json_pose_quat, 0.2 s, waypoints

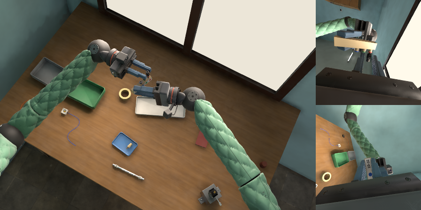R 721 -50 325, -12 98 -13, 0 13 99, 17. L 782 -60 364, -17 -98 13, 98 -17 2, 24. Camera 242 -249 1471, 36 9 -93, 33 -94 4
{"right": {"position": [0.721, -0.050, 0.325], "rotation": [0.046, 0.041, -0.751, -0.657], "gripper": 0.017}, "left": {"position": [0.782, -0.060, 0.364], "rotation": [0.488, 0.511, 0.418, -0.570], "gripper": 0.024}}

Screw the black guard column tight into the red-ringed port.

{"right": {"position": [0.721, -0.052, 0.325], "rotation": [0.049, 0.038, -0.764, -0.643], "gripper": 0.000}, "left": {"position": [0.782, -0.061, 0.365], "rotation": [0.472, 0.534, 0.435, -0.550]}}
